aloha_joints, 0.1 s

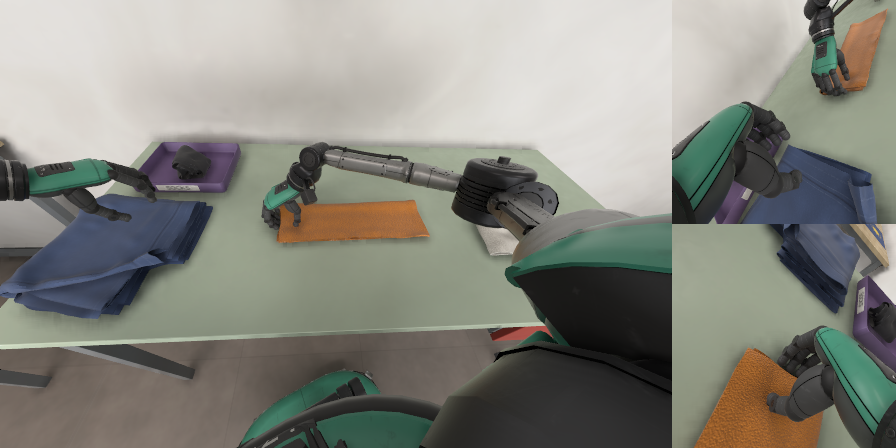R joints 71 42 -77 85 88 -56 -33, 539 -107 816, -3 -7 -100, 36 93 -8, 37, tips 15 19 124, 21 73 125, 4 71 125, -13 71 122, -27 70 109. L joints 69 51 -59 81 114 -58 -54, 588 173 948, 11 -29 -95, -37 88 -31, 42, tips 15 -18 124, 21 -75 125, 4 -76 125, -13 -75 122, -28 -78 109. Torso joints 244. Base. Head -26 43. Camera 127 -36 1292, 57 -32 -76, -43 -90 5
[1.209, 0.894, -1.031, 1.406, 1.988, -1.009, -0.947, 0.44, 0.015, -0.018, 0.124, 0.021, -0.075, 0.125, 0.004, -0.076, 0.125, -0.013, -0.075, 0.122, -0.028, -0.078, 0.109, 1.243, 0.724, -1.342, 1.481, 1.543, -0.969, -0.568, 0.39, 0.015, 0.019, 0.124, 0.021, 0.073, 0.125, 0.004, 0.071, 0.125, -0.013, 0.071, 0.122, -0.027, 0.070, 0.109, 0.244, 0.000, 0.000, 0.000, -0.451, 0.750]

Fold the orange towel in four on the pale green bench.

[1.210, 0.892, -1.031, 1.404, 1.988, -1.010, -0.947, 0.44, 0.015, -0.018, 0.124, 0.021, -0.075, 0.126, 0.004, -0.075, 0.125, -0.012, -0.075, 0.122, -0.028, -0.078, 0.109, 1.244, 0.726, -1.349, 1.479, 1.536, -0.979, -0.564, 0.31, 0.015, 0.023, 0.124, 0.021, 0.069, 0.125, 0.004, 0.067, 0.125, -0.013, 0.066, 0.122, -0.027, 0.065, 0.109, 0.244, 0.000, 0.000, 0.000, -0.451, 0.750]
